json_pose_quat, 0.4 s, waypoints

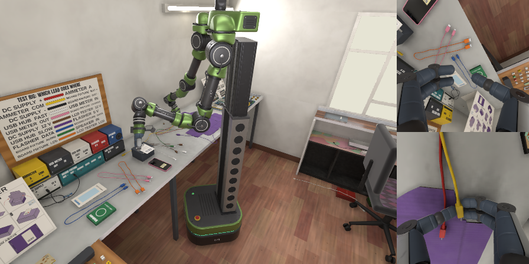R 260 -563 799, 2 -3 -100, 86 -51 3, 6, tips 0 -17 125, 12 6 130, -12 7 130. L 512 288 1090, 15 2 -99, -13 99 0, 28, tips 0 23 129, 12 -22 130, -12 -22 130. Base. Camera 353 1277 1757, -15 -85 -50, -99 16 2
{"right": {"position": [0.260, -0.563, 0.799], "rotation": [0.017, 0.869, 0.495, 0.000], "gripper": 0.006, "thumb": [0.000, -0.017, 0.125], "index": [0.012, 0.006, 0.130], "middle": [-0.012, 0.007, 0.130]}, "left": {"position": [0.512, 0.288, 1.090], "rotation": [0.077, -0.064, 0.995, 0.006], "gripper": 0.028, "thumb": [0.000, 0.023, 0.129], "index": [0.012, -0.022, 0.130], "middle": [-0.012, -0.022, 0.130]}, "base": [0.000, 0.000, 0.000]}

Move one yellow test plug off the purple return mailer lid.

{"right": {"position": [0.263, -0.562, 0.805], "rotation": [0.034, 0.869, 0.494, 0.002], "gripper": 0.000, "thumb": [0.000, -0.013, 0.126], "index": [0.012, 0.002, 0.128], "middle": [-0.012, 0.002, 0.127]}, "left": {"position": [0.511, 0.285, 1.087], "rotation": [0.083, -0.100, 0.992, -0.007], "gripper": 0.025, "thumb": [0.000, 0.020, 0.128], "index": [0.012, -0.021, 0.130], "middle": [-0.012, -0.020, 0.130]}}
